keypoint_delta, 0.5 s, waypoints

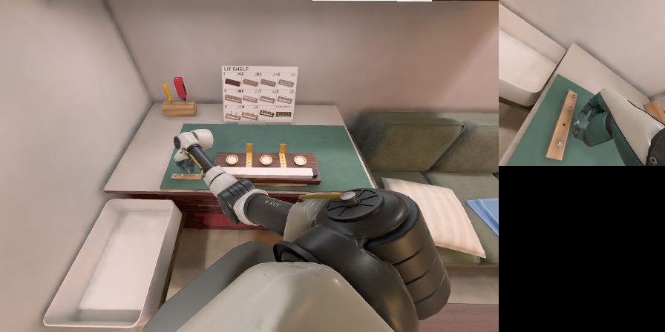R -283 671 497, 0 100 -1, -98 1 19, 8, tips 15 30 125, 16 63 126, 6 44 74, -10 41 66, -22 39 60. Base. Head -38 52. Camera 711, 0 79 61, 100 0 0

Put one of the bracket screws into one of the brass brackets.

R500504499495501502504501501t500501500i500500500m500500500r500500500l500500500 B500500500 E500500
